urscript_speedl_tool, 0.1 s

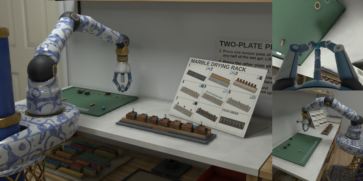R -76 512 1952, -1 100 1, 88 1 -47, 15, tips 0 -16 147, 14 8 147, -13 7 146. Base. Camera 597, 0 26 97, 100 1 0

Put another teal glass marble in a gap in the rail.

speedl(in_tool([-0.138, 0.225, -0.022, 0.00, 0.00, 0.00]), a=5)
rq_move(254)
set_thumb([0.000, 0.000, 0.000])
set_index([0.000, 0.000, 0.000])
set_middle([0.000, 0.000, 0.000])
set_base([0.000, 0.000, 0.00])
